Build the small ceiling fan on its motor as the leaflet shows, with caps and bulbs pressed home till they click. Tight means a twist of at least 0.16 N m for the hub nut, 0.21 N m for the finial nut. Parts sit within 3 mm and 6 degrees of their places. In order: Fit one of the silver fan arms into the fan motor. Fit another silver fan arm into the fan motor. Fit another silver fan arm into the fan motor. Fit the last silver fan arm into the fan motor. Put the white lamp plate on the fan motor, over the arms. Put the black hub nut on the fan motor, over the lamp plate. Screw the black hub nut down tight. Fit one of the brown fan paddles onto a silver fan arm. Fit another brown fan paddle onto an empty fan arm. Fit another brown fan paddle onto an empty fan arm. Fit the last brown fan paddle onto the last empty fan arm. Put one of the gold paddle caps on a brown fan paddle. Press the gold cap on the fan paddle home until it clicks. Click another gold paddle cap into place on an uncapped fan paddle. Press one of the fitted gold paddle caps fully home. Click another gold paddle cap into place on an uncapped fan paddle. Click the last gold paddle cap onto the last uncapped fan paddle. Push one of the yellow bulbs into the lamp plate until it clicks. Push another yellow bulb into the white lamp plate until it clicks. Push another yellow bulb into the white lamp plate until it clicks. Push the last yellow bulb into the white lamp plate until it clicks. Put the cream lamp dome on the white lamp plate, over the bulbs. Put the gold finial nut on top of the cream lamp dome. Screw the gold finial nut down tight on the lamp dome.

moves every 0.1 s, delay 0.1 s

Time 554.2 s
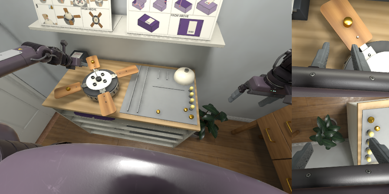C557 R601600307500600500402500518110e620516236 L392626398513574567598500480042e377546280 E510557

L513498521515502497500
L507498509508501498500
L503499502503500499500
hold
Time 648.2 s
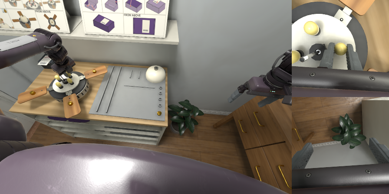C557 R601601307500600500402500518110e620516238 L368632378463590522551500586022e386543294 E510557

hold
hold
hold
L500508499
L500504499
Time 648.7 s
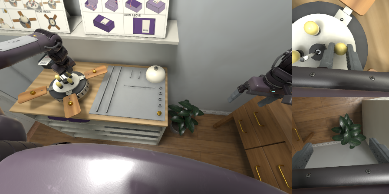C557 R601601307500600500402500518110e620516238 L368632378463590522551500586022e386543295 E510557

L500500499
L500496499
hold
hold
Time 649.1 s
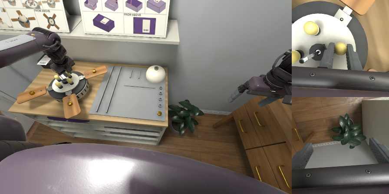C557 R601601307500600500402500518110e620516236 L369631377465591521551500586022e386542293 E510557

L501496498
hold
L501498498
hold
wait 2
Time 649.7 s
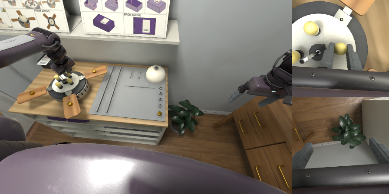C557 R601601306500600500402500518110e621516236 L369631377465591521551499586022e386542292 E510557

hold
hold
hold
hold
L501499498500500500512
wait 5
L500498499
